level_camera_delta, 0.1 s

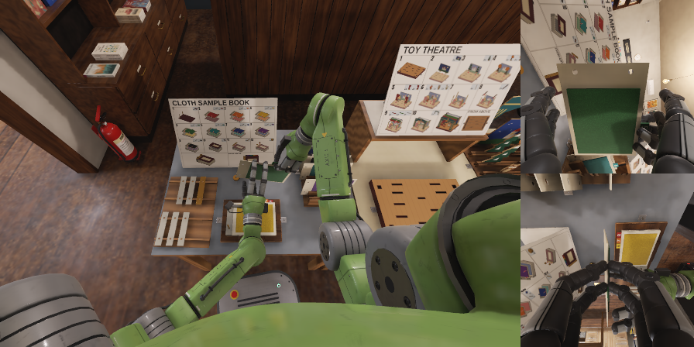R 72 617 390, -35 94 -1, 1 0 -100, 0, tips 18 -6 146, 18 7 145, -18 6 146, -18 -6 146. L -22 662 378, 2 -4 100, 26 -97 -4, 126, tips 18 81 143, 18 -81 142, -18 -81 143, -18 81 143. Base. Head -10 60. Camera 1644, 0 87 50, 100 0 0

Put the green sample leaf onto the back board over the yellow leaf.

R500500500500500500500t500510495i500482490m500480489r500517492 L500505511501501496500t500499500i500500500m500501501r500500501 B500500500
